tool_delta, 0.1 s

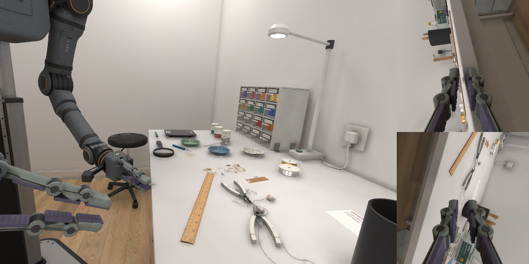R -121 155 214, 76 44 49, 28 -89 37, 14. L -133 268 506, 83 14 -55, -7 99 15, 12. Camera 272, 2 22 98, 100 -7 0

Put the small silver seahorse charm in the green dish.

R500500500 L500499502
